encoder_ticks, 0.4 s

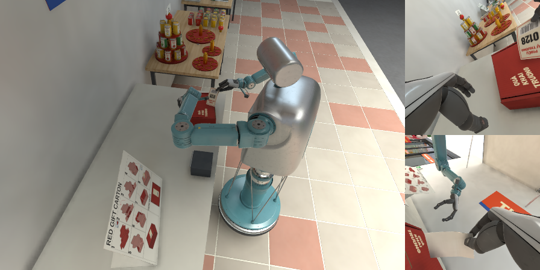R joints 21 77 -54 121 57 32 -14, 440 -203 974, 70 52 -48, 21 49 84, 0, tips 16 41 124, 17 52 125, 6 45 63. L joints 93 33 -92 107 55 -61 52, 527 54 962, 3 0 -100, -86 50 -2, 62, tips 15 -9 124, 21 -87 126, 4 -86 125. Torso joints 300. Base. Camera -24 931 1912, 29 -60 -75, -88 -48 4
2290,2924,1439,3427,2695,2409,1884,0,16,41,124,17,52,125,6,45,63,3105,2419,997,3260,2671,1356,2645,62,15,-9,124,21,-87,126,4,-86,125,300,0,0,2048

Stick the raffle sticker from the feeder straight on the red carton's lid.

2193,2766,1528,3510,3194,2399,1183,0,17,47,122,18,45,123,6,45,63,3117,2303,1010,3102,2844,1442,2361,41,15,-22,124,21,-74,126,4,-75,125,299,0,0,2048
